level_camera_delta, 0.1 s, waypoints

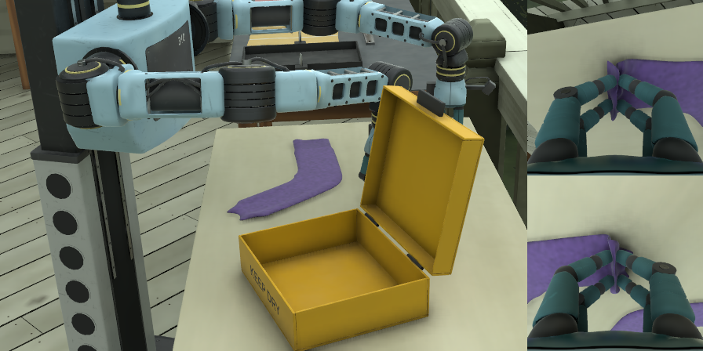R 193 750 1474, 0 100 0, -87 0 -48, 0, tips 19 -9 128, 19 7 128, -19 8 129, -19 -8 128. L 353 742 1700, 0 100 0, -18 0 -98, 0, tips 19 11 129, 19 -6 127, -19 -9 129, -19 8 128. Base. Camera 1572, -3 43 90, 100 6 0

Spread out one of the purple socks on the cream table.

R499424500500499499501t500516492i500475484m500473483r500525484 L499428500500501499500t500482491i500522487m500527484r500473483 B500500500
